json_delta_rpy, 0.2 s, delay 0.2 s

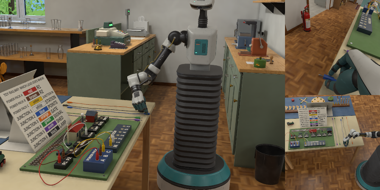R 506 -299 777, -3 42 -91, 100 8 0, 5, tips 15 32 125, 16 59 126, 7 44 66, -10 41 58, -22 41 53. Base. Camera 2427 27 1416, -95 -17 -26, -19 98 2

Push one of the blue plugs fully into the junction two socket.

{"arm": {"position": {"x": 7.7, "y": -16.2, "z": 21.1}, "grip": 0.08, "index": {"index_x": 0.6, "index_y": 1.1, "index_z": 0.4}, "middle": {"middle_x": 0.1, "middle_y": -0.2, "middle_z": 1.6}, "ring": {"ring_x": 0.0, "ring_y": 0.6, "ring_z": 2.0}, "little": {"little_x": 0.8, "little_y": -2.1, "little_z": 2.4}}}
